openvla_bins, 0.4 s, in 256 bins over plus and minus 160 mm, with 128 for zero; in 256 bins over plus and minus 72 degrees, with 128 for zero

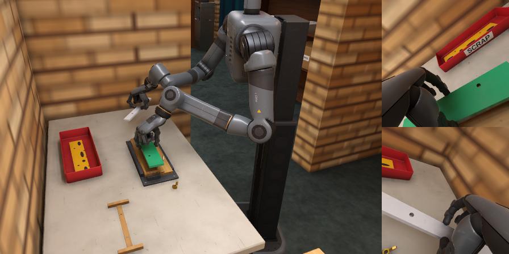R -251 -88 1459, -5 89 46, -90 -23 36, 12, tips 17 27 108, 26 65 109, 6 45 63, -14 43 56. L -170 72 1188, -3 90 44, 87 -20 45, 32, tips 16 -12 124, 26 -76 125, 6 -45 64, -13 -42 57. Base. Camera 696, 0 -89 -46

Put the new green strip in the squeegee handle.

128 128 128 128 128 128 0 128 128 128 128 128 128 128 128 128 128 128 128 130 121 142 128 128 128 43 128 128 128 128 128 128 128 128 128 128 128 128 128 128 128
